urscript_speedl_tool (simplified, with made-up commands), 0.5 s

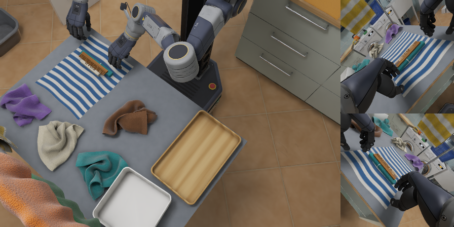R -360 1034 786, -1 100 -3, -34 -4 -94, 32, tips 15 24 125, 21 70 125, 4 70 126, -12 71 122, -27 73 109. L -204 1039 662, -3 100 -2, 83 3 56, 32, tips 15 -23 124, 21 -71 125, 4 -70 125, -13 -71 122, -28 -73 109. Base. Camera 1099, 0 93 37, 100 0 0

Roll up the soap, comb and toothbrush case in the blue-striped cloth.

right: speedl(in_tool([0.025, -0.001, 0.027, -0.01, -0.01, 0.00]), a=5)
right: rq_move(171)
right: set_thumb([0.000, 0.000, 0.000])
right: set_index([0.000, 0.000, 0.000])
right: set_middle([0.000, 0.000, 0.000])
right: set_ring([0.000, 0.000, 0.000])
right: set_little([0.000, 0.000, 0.000])
left: speedl(in_tool([-0.001, 0.005, 0.017, 0.00, 0.00, 0.00]), a=5)
left: rq_move(170)
left: set_thumb([0.000, 0.000, 0.000])
left: set_index([0.000, 0.000, 0.000])
left: set_middle([0.000, 0.000, 0.000])
left: set_ring([0.000, 0.000, 0.000])
left: set_little([0.000, 0.000, 0.000])
set_base([0.000, 0.000, 0.000])
